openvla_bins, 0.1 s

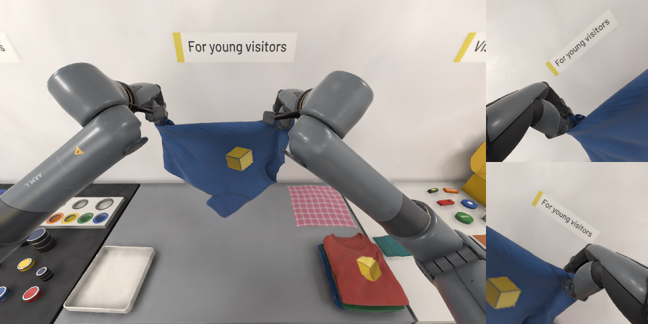R 91 -94 493, -12 42 90, -2 -90 43, 0, tips 17 44 121, 24 57 124, 6 56 124, -13 52 121. L -212 -113 508, -1 41 91, 1 91 -41, 0, tips 14 -39 123, 24 -51 125, 6 -53 125, -13 -48 121. Base. Head 0 35. Camera 1466, 0 -82 -58

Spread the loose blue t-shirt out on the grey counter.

128 128 128 128 128 128 1 128 128 128 128 128 128 128 128 128 128 128 128 128 128 128 128 128 128 0 128 128 128 128 128 128 128 128 128 128 128 128 128 128 128 128 128
